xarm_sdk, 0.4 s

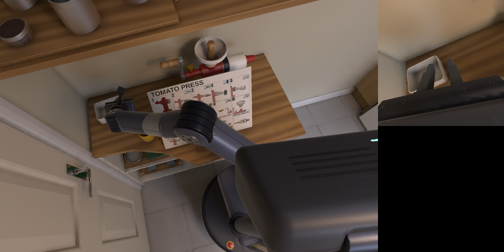R 550 495 156, 79 4 -62, -4 -99 -11, 28. Base. Camera -21 281 974, 41 -4 -91, -25 -97 -7
arm.set_servo_cartesian([549.9, 495.4, 155.7, -169.8, -51.2, -10.3])
arm.set_gripper_position(219)
base.move(0.0, 0.0, 0.0)

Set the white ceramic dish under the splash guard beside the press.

arm.set_servo_cartesian([558.0, 518.8, 85.5, -180.0, -59.9, 5.2])
